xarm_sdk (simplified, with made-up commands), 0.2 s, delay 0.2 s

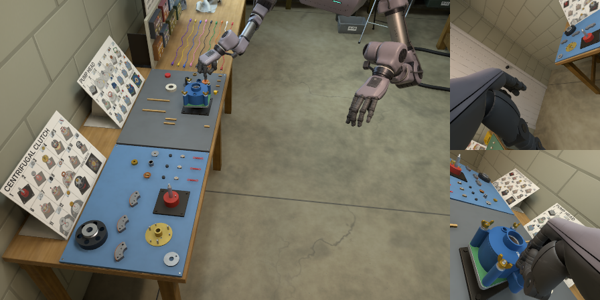R 349 -440 137, 28 -10 -96, 90 -33 29, 0, tips 21 44 81, 20 43 123, 5 43 74, -11 40 66, -27 38 60. L 522 387 407, 26 20 -94, -95 24 -21, 96, tips 15 12 123, 26 -105 124, 5 -106 125, -16 -106 122, -40 -102 103. Base. Camera 1569 616 1213, -57 -43 -70, -61 80 0
right.set_servo_cartesian([348.9, -439.7, 136.8, 162.9, -0.2, 70.0])
right.set_gripper_position(0)
right.move_thumb(20.8, 43.7, 80.7)
right.move_index(20.1, 43.0, 122.8)
right.move_middle(5.0, 43.4, 74.2)
right.move_ring(-11.3, 39.9, 66.4)
right.move_little(-27.1, 37.7, 59.9)
left.set_servo_cartesian([522.2, 386.7, 407.4, -167.3, 14.7, -101.1])
left.set_gripper_position(850)
left.move_thumb(15.0, 12.0, 123.1)
left.move_index(25.9, -105.4, 124.4)
left.move_middle(5.0, -106.2, 125.3)
left.move_ring(-16.1, -106.3, 121.7)
left.move_little(-39.7, -102.0, 103.2)
base.move(0.0, 0.0, 0.0)

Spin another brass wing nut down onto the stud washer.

right.set_servo_cartesian([374.5, -501.0, 146.1, 162.9, -0.1, 70.0])
right.move_thumb(21.3, 43.5, 80.3)
right.move_index(20.1, 47.0, 124.6)
right.move_middle(5.0, 43.1, 74.6)
right.move_ring(-11.2, 39.9, 66.4)
right.move_little(-27.0, 37.7, 59.8)
left.set_servo_cartesian([522.3, 386.5, 407.3, -167.3, 14.7, -101.1])
base.move(0.1, 0.0, 0.0)
